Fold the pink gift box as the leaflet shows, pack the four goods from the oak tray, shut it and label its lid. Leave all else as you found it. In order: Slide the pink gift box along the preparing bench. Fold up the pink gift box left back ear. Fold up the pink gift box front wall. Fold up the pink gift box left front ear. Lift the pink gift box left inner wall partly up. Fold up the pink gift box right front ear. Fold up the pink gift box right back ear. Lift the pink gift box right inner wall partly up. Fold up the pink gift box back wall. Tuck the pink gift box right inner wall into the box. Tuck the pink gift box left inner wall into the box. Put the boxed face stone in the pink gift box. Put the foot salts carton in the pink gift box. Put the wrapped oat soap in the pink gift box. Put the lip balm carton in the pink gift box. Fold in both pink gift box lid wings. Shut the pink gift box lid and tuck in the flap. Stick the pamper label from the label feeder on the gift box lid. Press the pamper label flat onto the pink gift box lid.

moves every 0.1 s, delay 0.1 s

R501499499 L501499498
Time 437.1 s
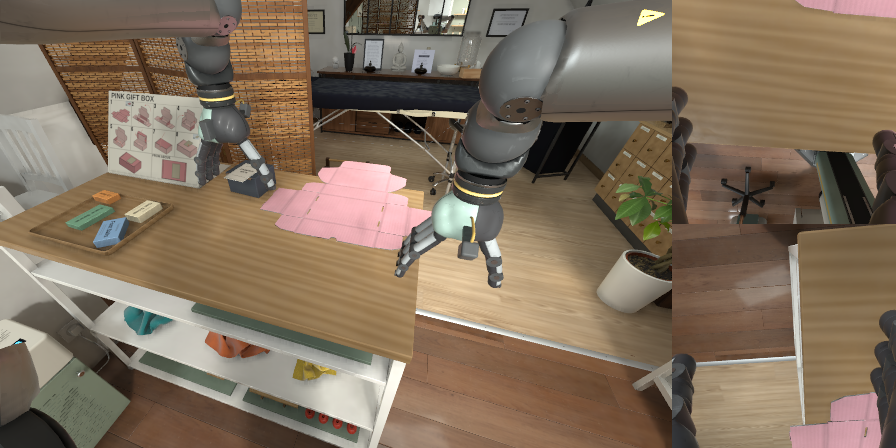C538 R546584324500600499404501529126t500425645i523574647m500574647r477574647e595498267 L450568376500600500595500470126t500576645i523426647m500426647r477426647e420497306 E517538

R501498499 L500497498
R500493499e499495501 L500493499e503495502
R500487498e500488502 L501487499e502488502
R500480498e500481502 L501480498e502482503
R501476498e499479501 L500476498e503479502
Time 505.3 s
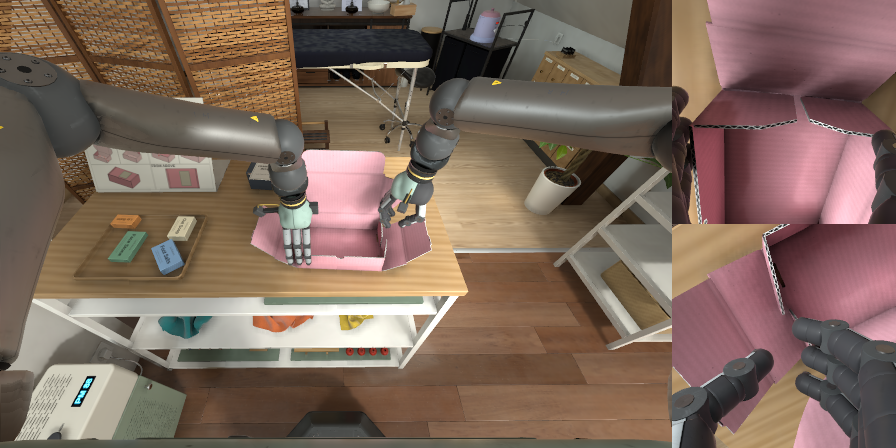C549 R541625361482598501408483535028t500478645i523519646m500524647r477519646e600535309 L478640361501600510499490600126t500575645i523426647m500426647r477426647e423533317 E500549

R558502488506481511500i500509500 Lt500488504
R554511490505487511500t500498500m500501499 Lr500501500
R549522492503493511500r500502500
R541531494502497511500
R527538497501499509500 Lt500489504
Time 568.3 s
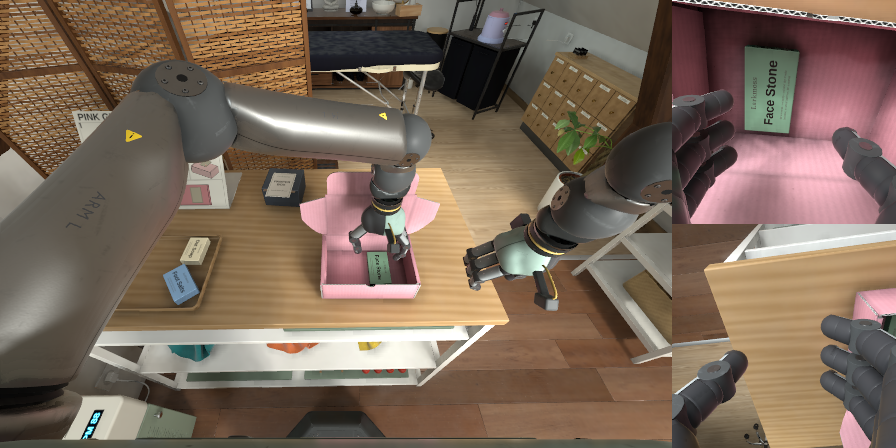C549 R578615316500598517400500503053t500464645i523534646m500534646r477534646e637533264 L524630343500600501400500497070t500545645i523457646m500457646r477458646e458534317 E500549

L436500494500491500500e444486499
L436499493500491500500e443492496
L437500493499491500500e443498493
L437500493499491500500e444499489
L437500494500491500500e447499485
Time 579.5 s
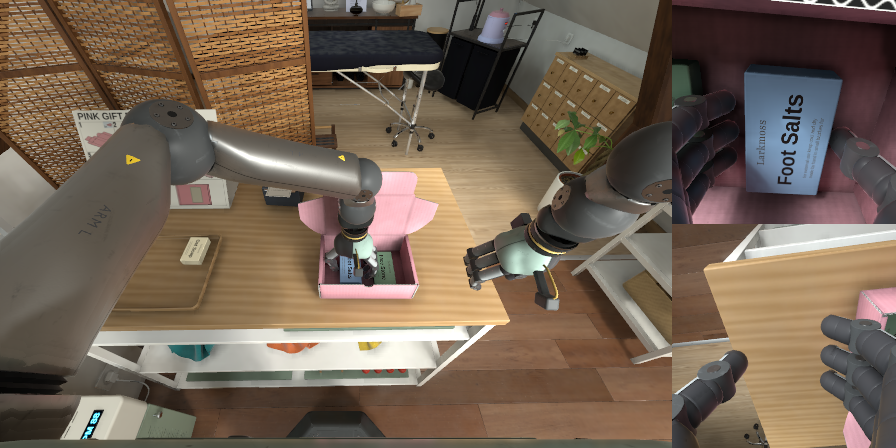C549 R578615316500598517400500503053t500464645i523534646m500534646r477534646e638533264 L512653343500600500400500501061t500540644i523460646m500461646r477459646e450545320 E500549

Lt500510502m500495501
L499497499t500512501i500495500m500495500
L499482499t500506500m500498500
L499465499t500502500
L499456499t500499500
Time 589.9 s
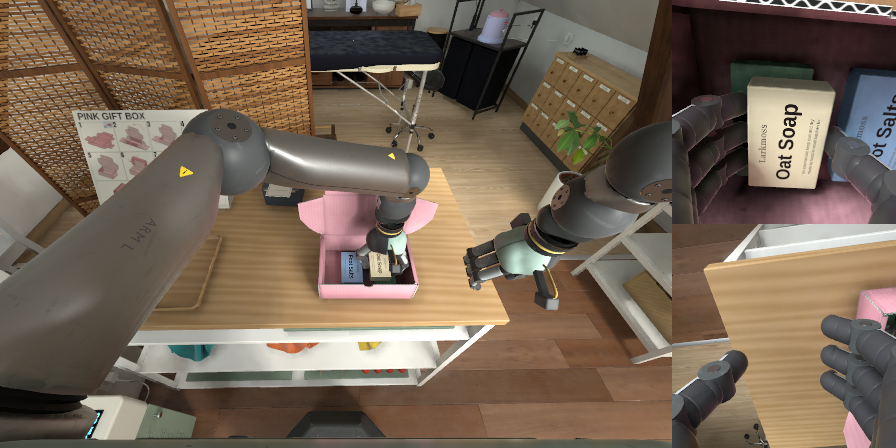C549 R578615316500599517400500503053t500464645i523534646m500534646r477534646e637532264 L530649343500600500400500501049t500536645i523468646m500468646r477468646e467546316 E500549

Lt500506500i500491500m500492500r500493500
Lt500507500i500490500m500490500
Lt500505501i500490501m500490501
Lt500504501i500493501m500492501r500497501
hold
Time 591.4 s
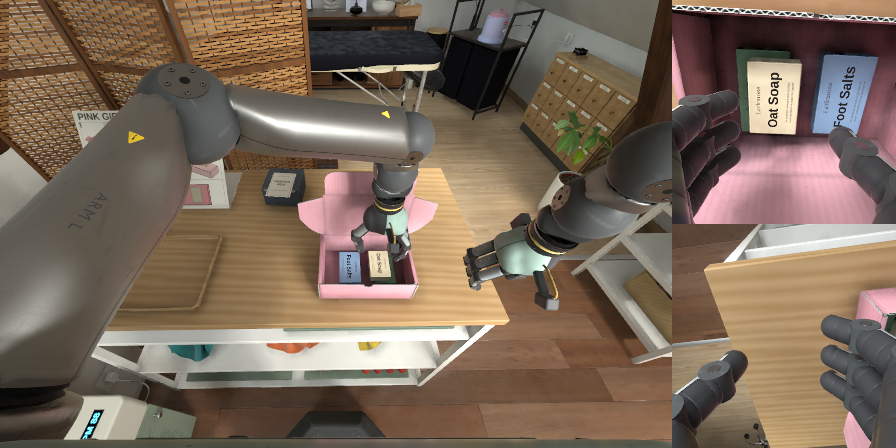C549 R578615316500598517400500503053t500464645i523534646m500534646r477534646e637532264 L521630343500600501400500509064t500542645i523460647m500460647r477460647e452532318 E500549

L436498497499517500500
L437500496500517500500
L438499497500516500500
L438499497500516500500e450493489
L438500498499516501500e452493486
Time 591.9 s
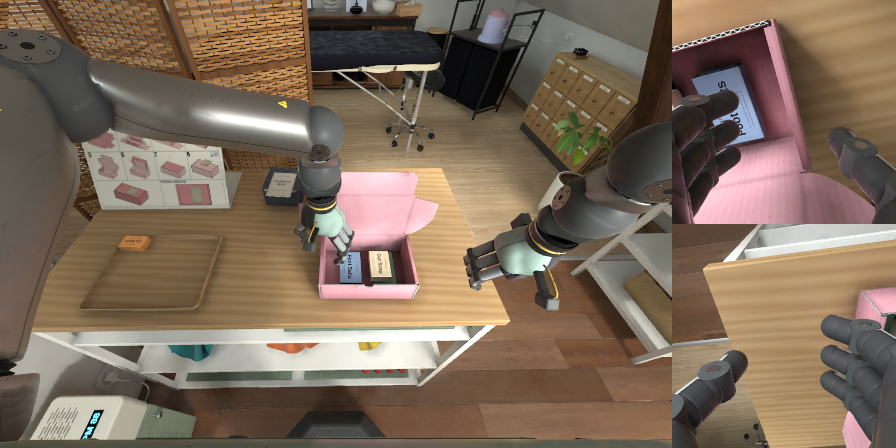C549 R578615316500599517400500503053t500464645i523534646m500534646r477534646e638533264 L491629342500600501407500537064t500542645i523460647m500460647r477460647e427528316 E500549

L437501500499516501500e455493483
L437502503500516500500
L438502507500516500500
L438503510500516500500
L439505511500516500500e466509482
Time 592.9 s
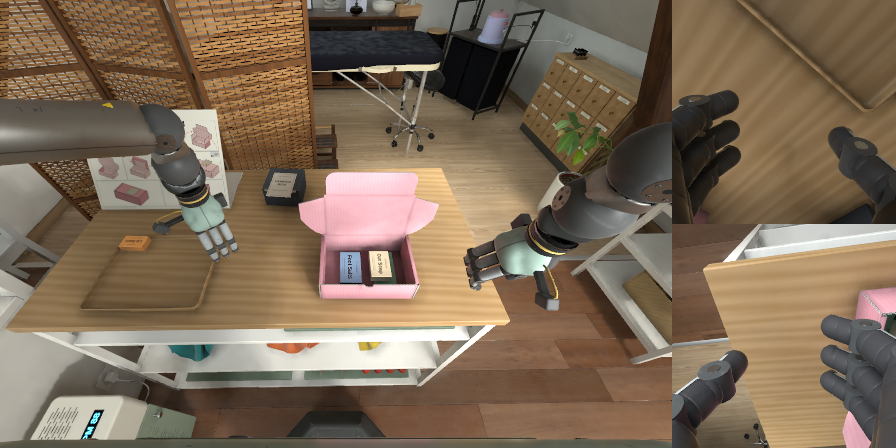C549 R578615316500598517400500503053t500464645i523534646m500534646r477534646e638533264 L425633351501600500444500583064t500542645i523460647m500460647r477460647e385530296 E500549

L439505511500517501500e486513490
L440504511500517500500
L440504512500516500500e494511496
L440504512501516501500e498512501
L440504511501516501500e501512504
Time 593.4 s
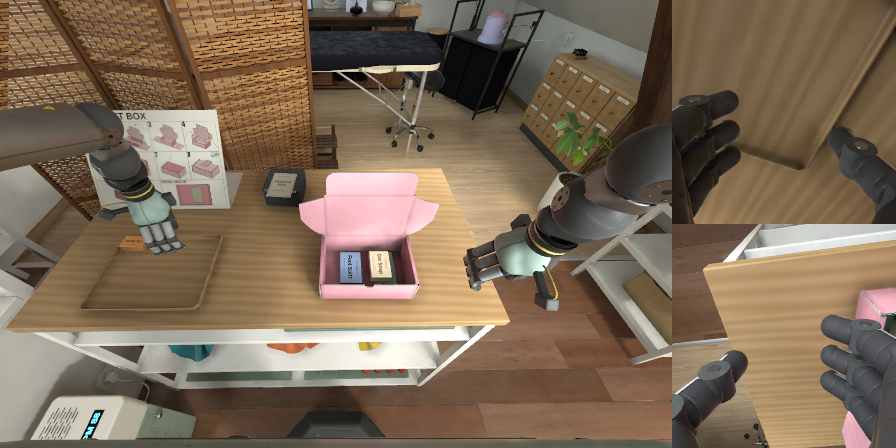C549 R578615316501598517400500503053t500464645i523534646m500534646r477534646e638533264 L392636359501600499472501596064t500542645i523460647m500460647r477460647e378537291 E500549

L441504512501516500500e508513512
L442504512500516500500
L445504511500515501500
L464501507501510501500
L487499502501504501500
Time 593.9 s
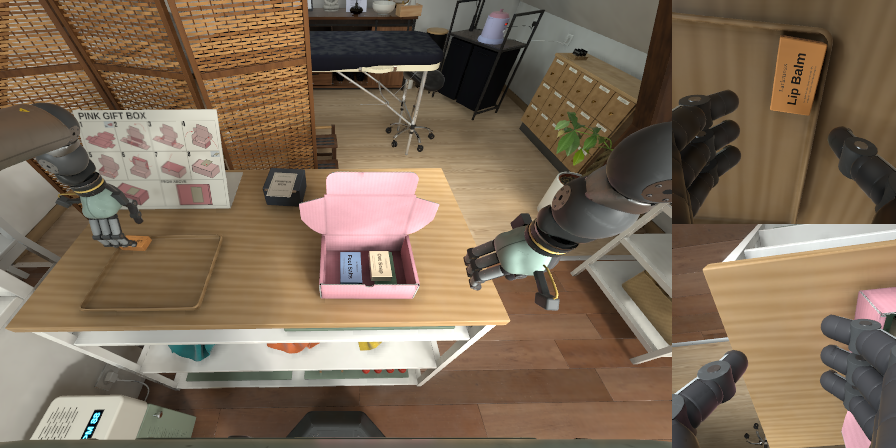C549 R578615316501598517400500503053t500464645i523534646m500534646r477534646e639533264 L360639365501600499501501600064t500542645i523460647m500460647r477460647e383544298 E500549

hold
hold
hold
hold
L502499500
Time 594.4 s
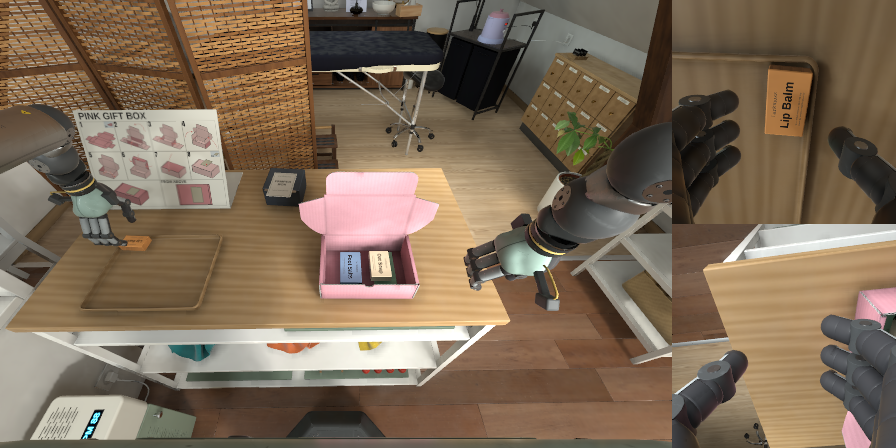C549 R578615316501598517400500503053t500464645i523534646m500534646r477534646e639533264 L356639366500600500504500600064t500542645i523460647m500460647r477460647e384545299 E500549

hold
hold
hold
L502513498500501500500t500497500i500503500m500503500r500503500
L502526498500502500500t500495500i500505500m500505500r500505500e504523505
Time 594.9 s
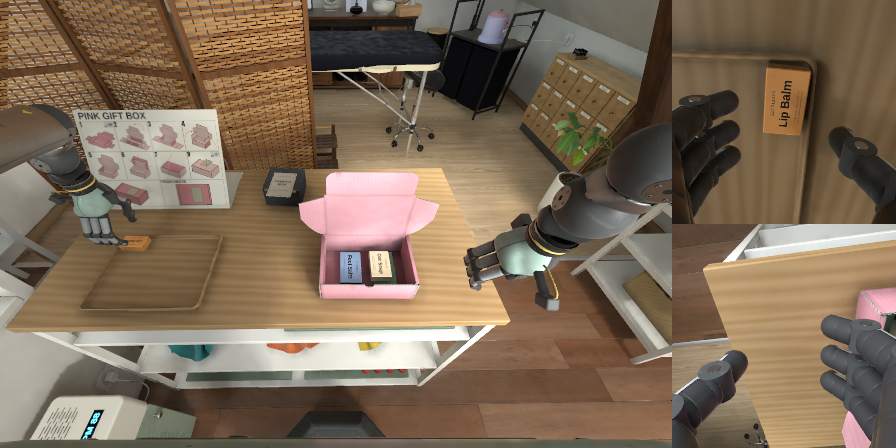C549 R578615316501599517400500503053t500464645i523534646m500534646r477534646e638533264 L357639366500600500504500600064t500542645i523460647m500460647r477460647e384545299 E500549

L501525498i500505500m500505500r500505500e504525505
L500516498t500495500i500505500m500505500r500505500e503516503
Re499495503 L500507493t500497500i500502500m500502500r500501500e497505497
L501502487t500492498i500504499m500504499r500504499
L500499485t500499500i500501500m500501500r500501500
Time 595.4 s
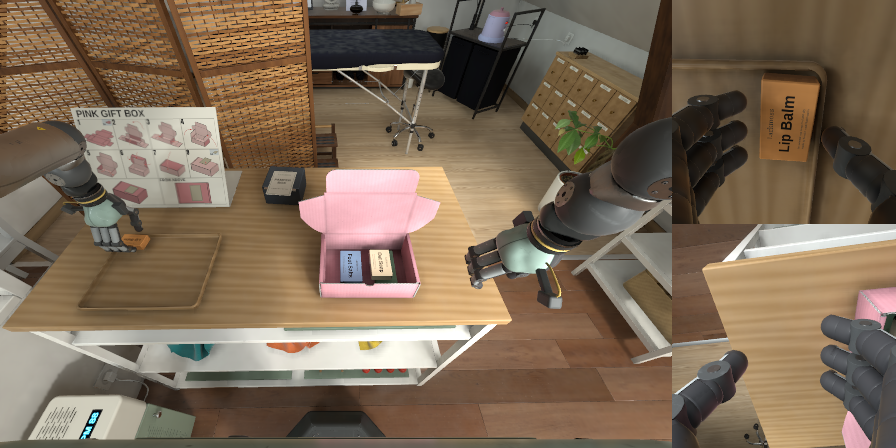C549 R578614316501599517400500503053t500464645i523534646m500534646r477534646e639532263 L357648365500600500506500600053t500537645i523466647m500466647r477466647e384551299 E500549

L500501486t500499500
L500506491
L501511496t500501500
L500509498
hold
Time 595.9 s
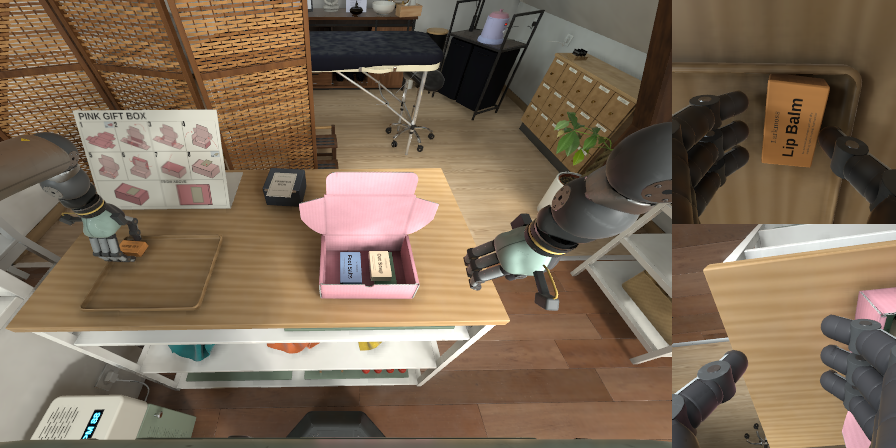C549 R578615316501598517400500503053t500464645i523534646m500534646r477534646e638533264 L357652360500600500506500600050t500535645i523467647m500467647r477467647e379553294 E500549

L501499499
hold
hold
hold
Lt500497500i500504500m500504500r500504500
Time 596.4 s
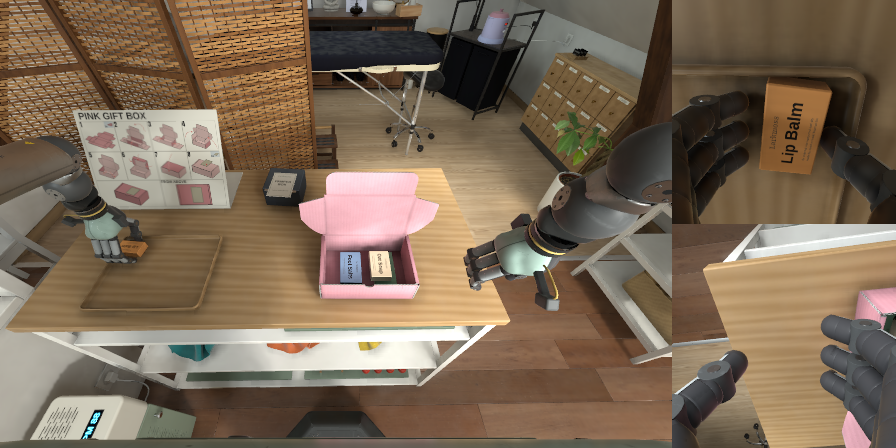C549 R578615316501598517400500503053t500464645i523534646m500534646r477534646e638533264 L357653361500600500506500600051t500535645i523467647m500467647r477467647e379553294 E500549

Lt500495500i500505500m500505500r500505500
Li500505500m500506500r500505500
Lt500495500i500506500m500506500r500505500
Lt500495500i500506500m500506500r500505500
Lt500495500i500506500m500506500r500505500
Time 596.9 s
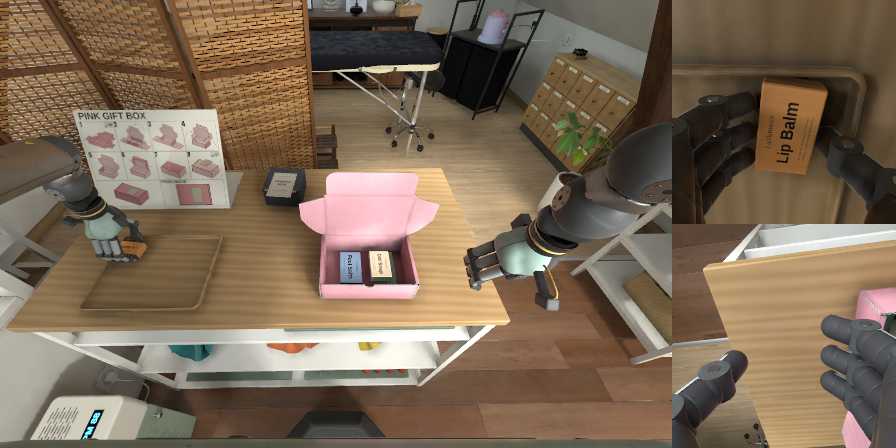C549 R578615316501599517400500503053t500464645i523534646m500534646r477534646e639533264 L357653361500600500506500600039t500530645i523473647m500473647r477472647e379553294 E500549

Lt500501500i500506500m500501500r500501500
Lt500499500i500501500m500502500r500501500
Lt500492498i500503499m500504499r500504499
Lt500485496i500505498m500507498r500507498
Lt500481494i500508497m500509497r500509497
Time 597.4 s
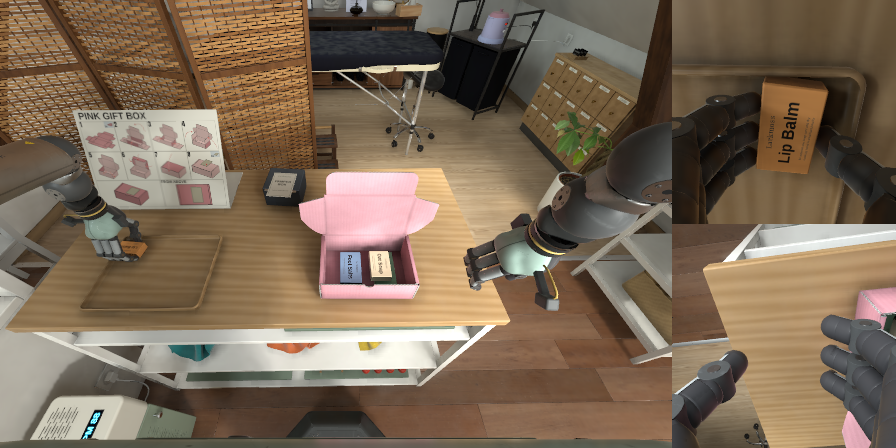C549 R578615316501599517400500503053t500464645i523534646m500534646r477534646e639533264 L357653361500600500506500600036t500529645i523477647m500476647r477474647e379553294 E500549

Lt500483495m500509497
Li500509498m500510497r500509498
Li500508498
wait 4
L501494499
L501486499
L500476499
L500467498
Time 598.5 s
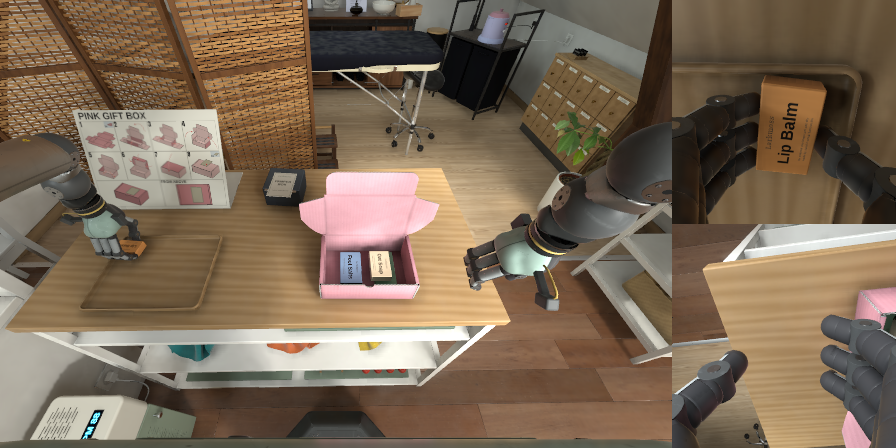C549 R578615316501599517400500503053t500464645i523534646m500534646r477534646e639533264 L357650361500600500506500600034t500528645i523477647m500476647r477475647e379551294 E500549

L501471498
L501485498
hold
hold
hold
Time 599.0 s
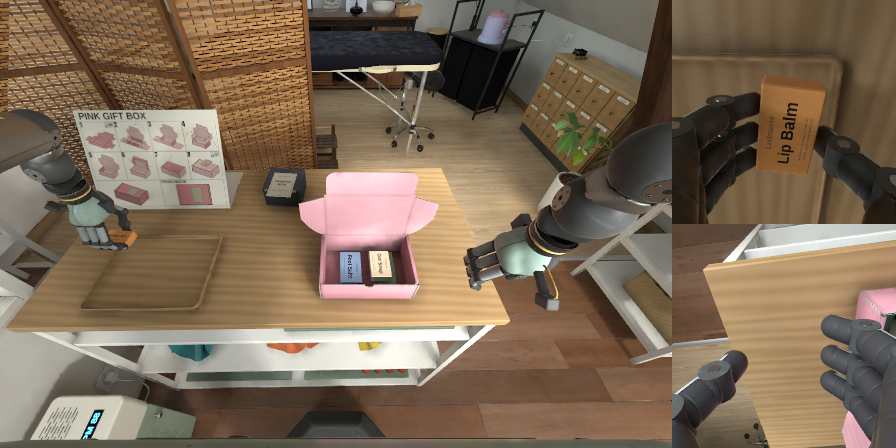C549 R578615316501598517400500503053t500464645i523534646m500534646r477534646e638533264 L357640361500600500506500600034t500528645i523477647m500476647r477475647e377546292 E500549

hold
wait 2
L500498498
hold
L501499498
hold
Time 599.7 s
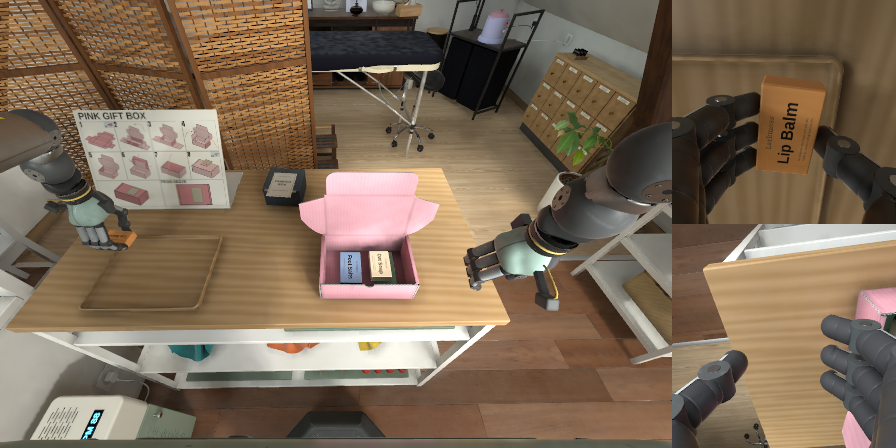C549 R578615316501598517400500503053t500464645i523534646m500534646r477534646e639533264 L357640360500600500506500600034t500528645i523477647m500476647r477475647e377546292 E500549

L508490498500498500500
L520475496500494500500
L536471493501490500500
L551483489500485500500
L560494489500482500500e496493493
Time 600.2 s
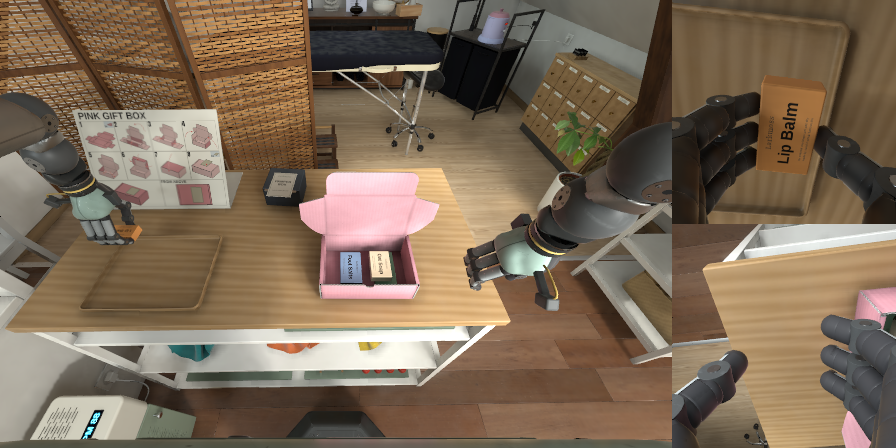C549 R578615316501599517400500503053t500464645i523534646m500534646r477534646e639533264 L368632358500600501495499600034t500528645i523477647m500476647r477475647e374542288 E500549

L563498489500481500500e501491499
L562498489500481500500e505490504
L562498489500481500500e509490509
L562497489500481499500
L562497489500481499500e516492517
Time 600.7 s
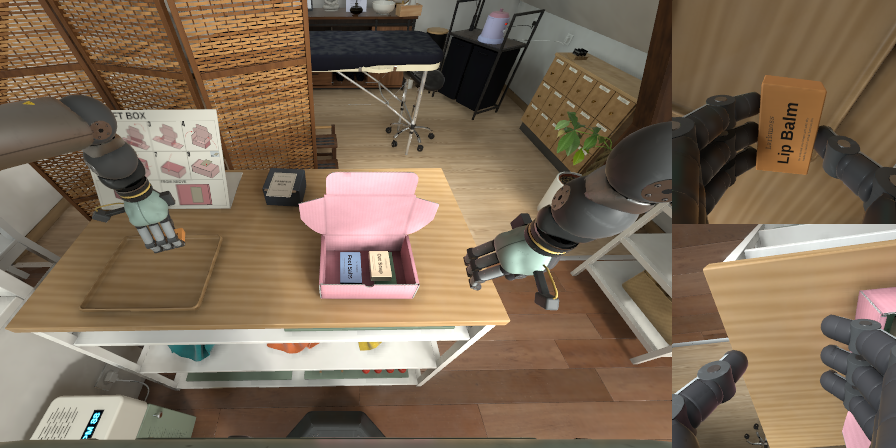C549 R578615316501599517400500503053t500464645i523534646m500534646r477534646e638533264 L401631353499600501461499592034t500528645i523477647m500476647r477475647e374537287 E500549

L562498489499481499500e520491520
L562498489500481499500e522495522
L561498489500481500500e526492523
L561497490500481500500e531489525
L562497489500481499500e533493525
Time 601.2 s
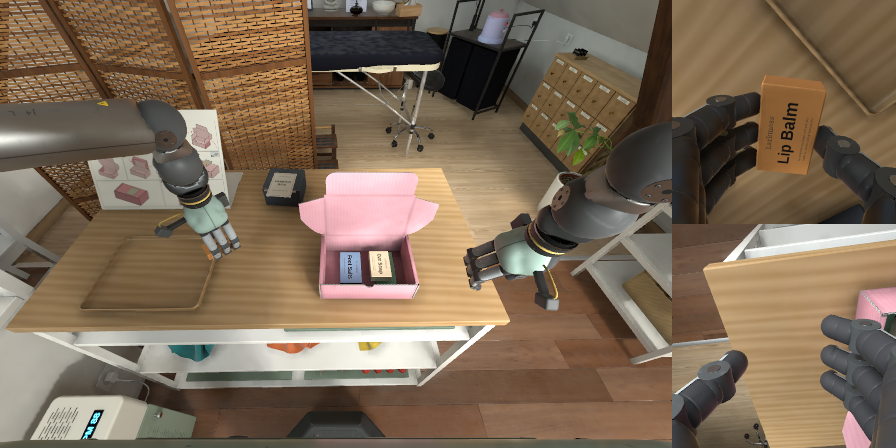C549 R578615316501599517400500503053t500464645i523534646m500534646r477534646e638532264 L434630347499600500432499573034t500528645i523477647m500476647r477475647e384533296 E500549

L562497489500481499500e535498525
L561498490500481499500e541494524
L561499492500481500500e546492523
L561498495500481500500e549497522
L562499499500481499500e550504521
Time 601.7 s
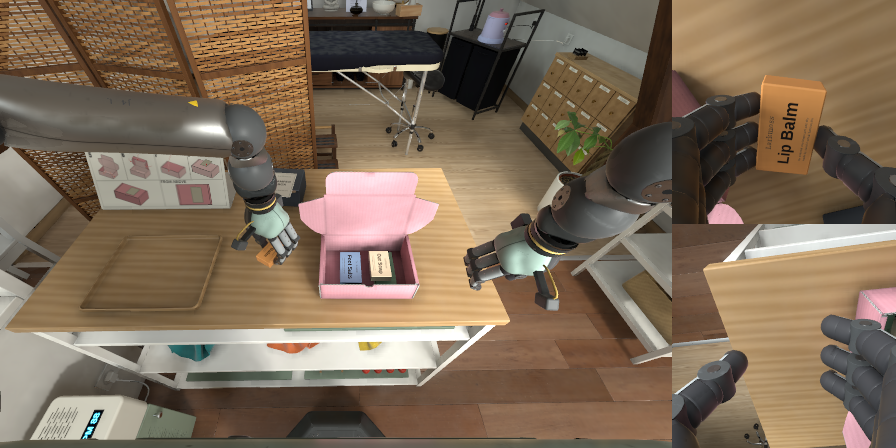C549 R578615316501598517400500503053t500464645i523534646m500534646r477534646e638532264 L468629342499600500411499545034t500528645i523477647m500476647r477475647e405529309 E500549

L562500502501480499500e553508519
L561501504501481500500e556504514
L559503504500482499500e559501509
L558507504501482499500e558506506
L544518502501486499500
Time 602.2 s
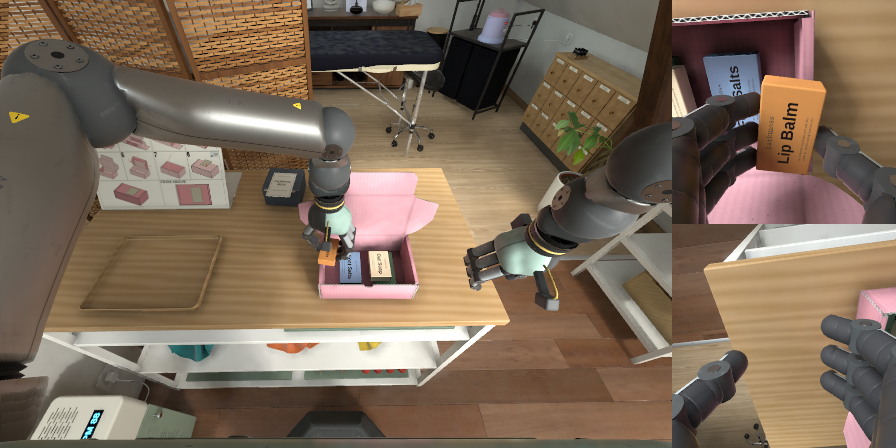C549 R578615316501599517400500503053t500464645i523534646m500534646r477534646e638533264 L501631344500600500401500511034t500528645i523477647m500476647r477475647e434530318 E500549

L522533500500493500500
L504538500
L498533500501500499500
L498521499501500499500
L499508499
